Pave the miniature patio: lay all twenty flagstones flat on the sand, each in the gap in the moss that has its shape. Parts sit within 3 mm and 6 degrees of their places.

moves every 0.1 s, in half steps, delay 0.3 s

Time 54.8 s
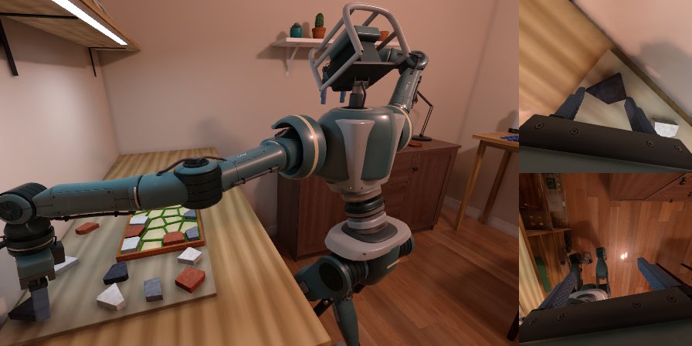C522 R584532542501600500585499553110e654492519 L390607341489599489430500571072e471551361

L514496619503586499500e509504492
L514500621503588499500e497510503
L514500621501588498500e490510509
L516500620500586500500
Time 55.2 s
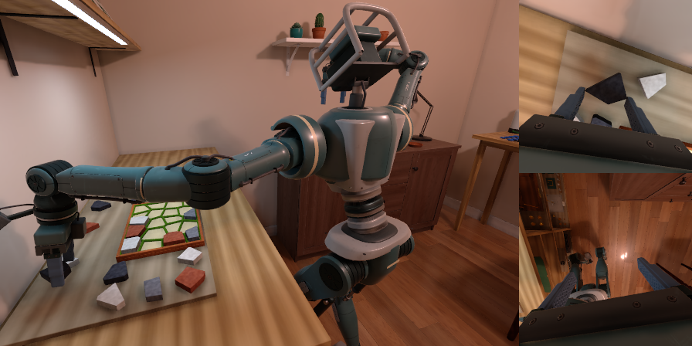C522 R584532542501600500585499552110e654492519 L392602357486599493461500592072e475549357

L516500620501586498500
L516500620501586498500
L517498618502586501500
L517498618502586501500
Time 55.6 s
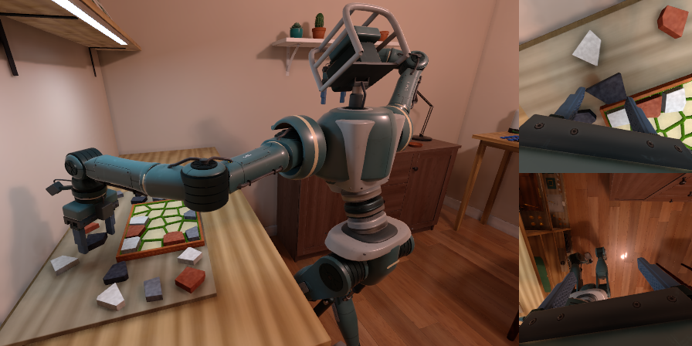C522 R584532542501600500585499553110e654493519 L395602383486599503526500597072e474551358

L517498616500586500500
L515498615500586500500
L515498615500586500500
L516500609500582500500
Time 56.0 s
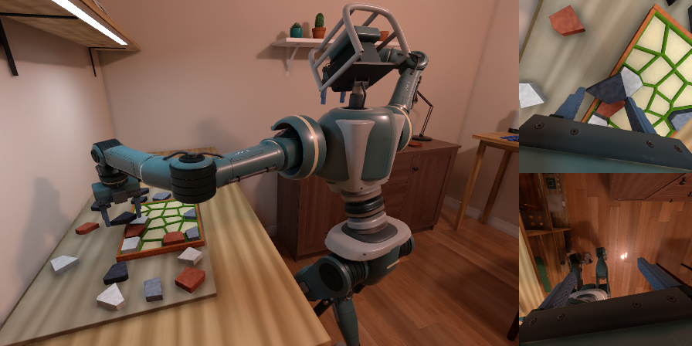C522 R584532542501600500585499552110e654493519 L398602409492599511580500560072e466550365

L515500598500574500500
L510506571499554502500
L507512542501532503500
L504512518502516501500
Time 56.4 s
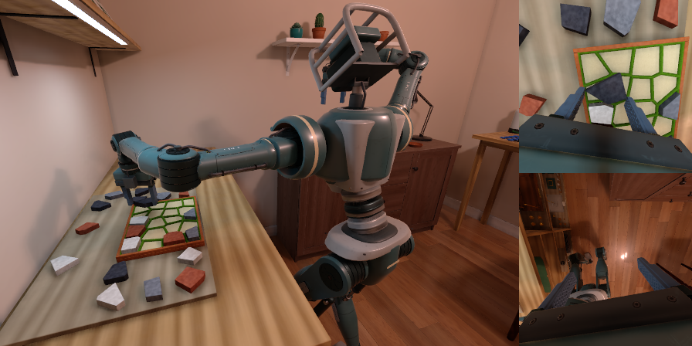C522 R584532542501600500585499552110e654493519 L402602438502599513600499491072e455550379

L501506504
L498502499
hold
L500500500
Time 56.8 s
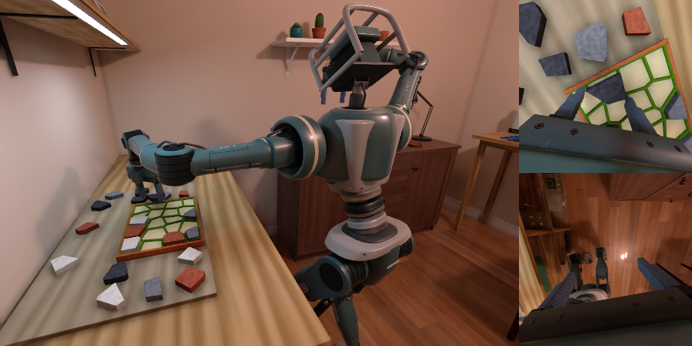C522 R584532542501600500585499552110e654493519 L404604449505599512593500463072e451550386

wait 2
L498508499
L496518499500498500500
L498522499
L500522500
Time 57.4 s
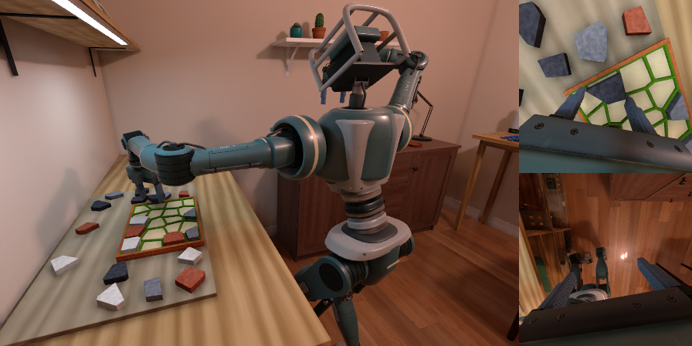C522 R584532542501600500585499552110e654493519 L404604449505599512593500463072e451550387

L500516500
L500512500500500500510
L500506500500500500506
hold
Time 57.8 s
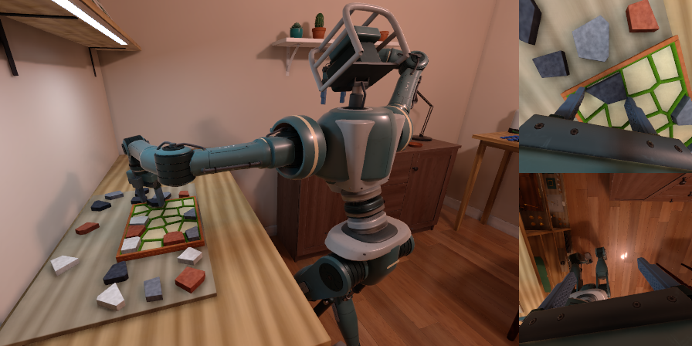C522 R584532542501600500585499552110e654493519 L403609449505599512593500464072e451551387

hold
hold
hold
L500484500
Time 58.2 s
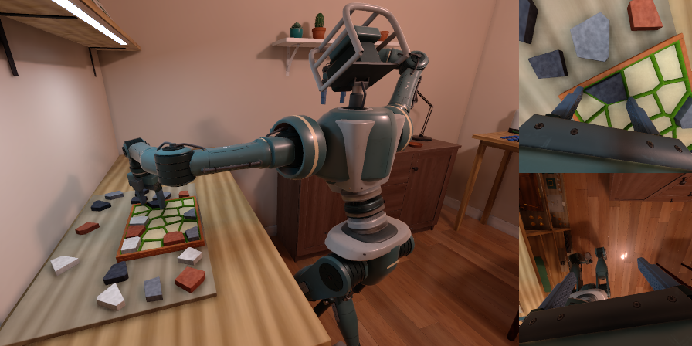C522 R584532542501600500585499552110e654493519 L403610449505599512593500464078e451551387

L498470499
L489464490496506501500
L475468481493516502492
L453482465487530506500
L431494447483542511492
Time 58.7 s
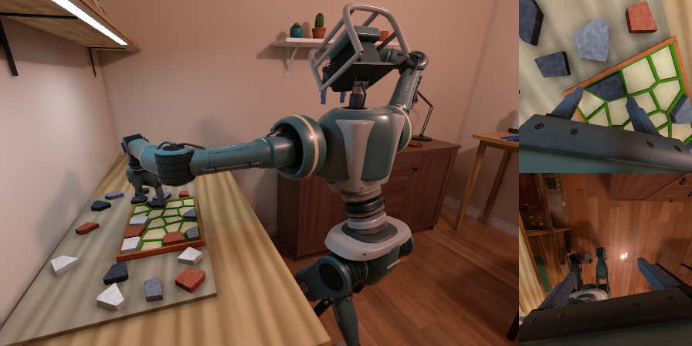C522 R584532542501600500585499552110e654493519 L403607449505599512593500464078e451550387

Re500500500 L418500438483550513492e488492528
L412500436482554517500
L408498435482556521500
L410502435482554521500
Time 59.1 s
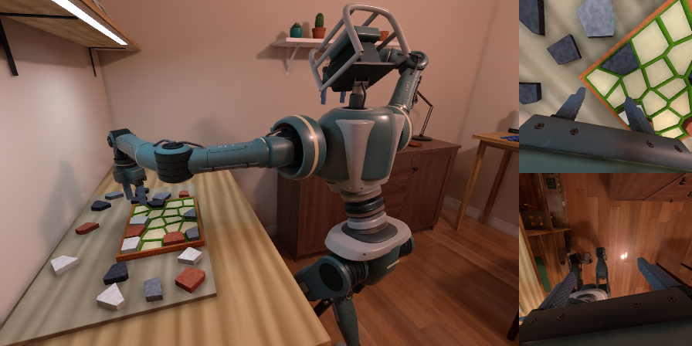C522 R584532542501600500585499552110e654493519 L391603439501600501581500441065e449550391

L411510440487552521500
L419520447488548521500
L440522460492536516497
L462522476496522511497
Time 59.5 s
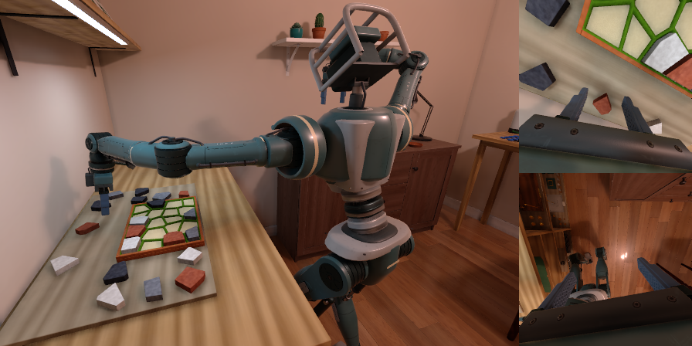C522 R584532542501600500585499552110e654493519 L374602427488599491555499416061e448549397

L482516492500510506500
L493510496
L498504499499500502500
hold
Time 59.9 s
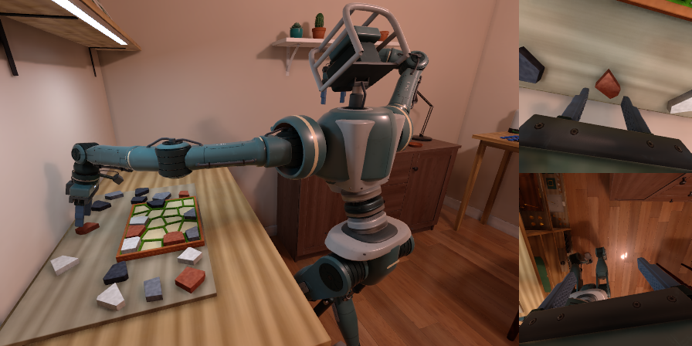C522 R584532542501600500585499552110e654493519 L361607418475596491530499405058e447551400

hold
hold
hold
L501508498
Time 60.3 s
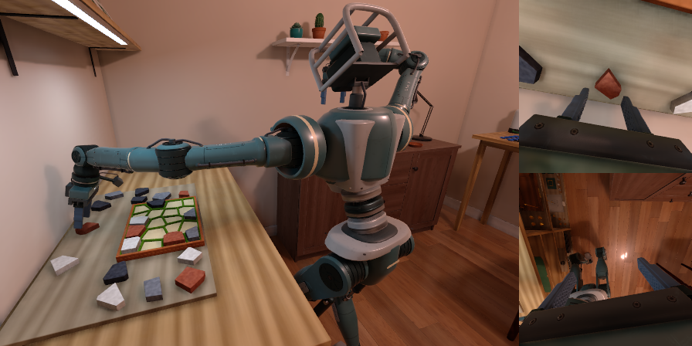C522 R584532542501600500585499552110e654493519 L361608418473596491529499404058e447551400

L501516498500502500500
L501520498
L500518500502502501492
L500512500
L502504501500500500492
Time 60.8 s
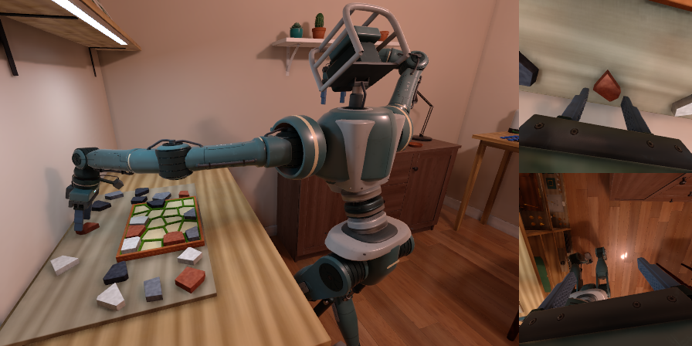C522 R584532542501600500585499552110e654493519 L361610417473596491528499404058e447552399

hold
L500496500501500498492
L500482500
L502468501500498500492
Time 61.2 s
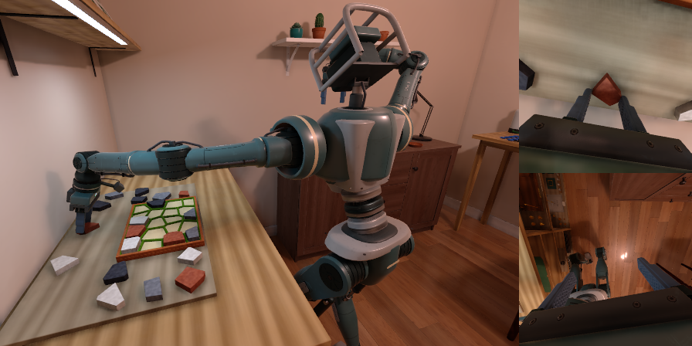C522 R584532542501600500585499552110e654493519 L361612417473596491528499404049e447552399

L511458499499490502500
L523456501500476500500
L546466503501456498500
L566480506501436498500
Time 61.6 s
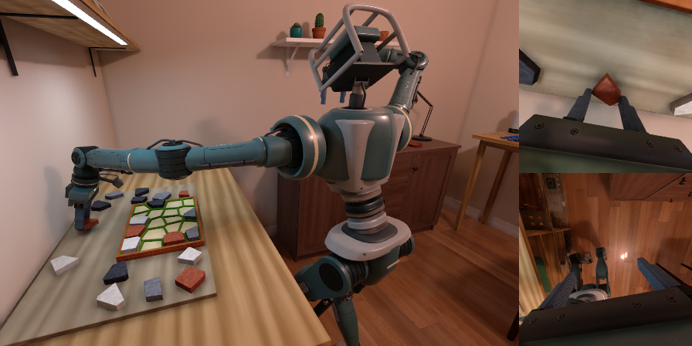C522 R584532542501600500585499552110e654493519 L361608417473596491529499404049e447551399

L578492506498424499500
L585498506499420497500
L587500506501418498500
L588502509501416498500
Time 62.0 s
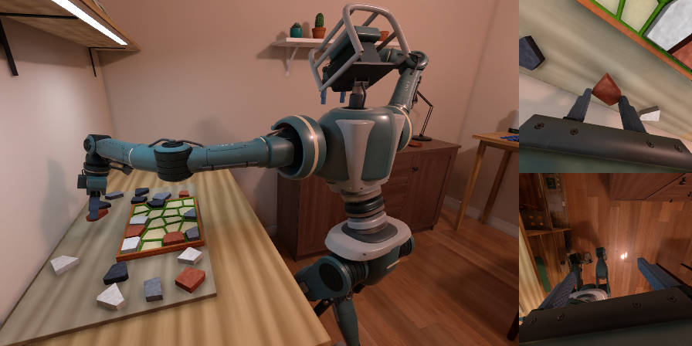C522 R584532542501600500585499552110e654493519 L372601418478596482563500422049e449550392

L588502509501416498500
L588502509501416498500
L589502511501416498500
L590500514501416498500
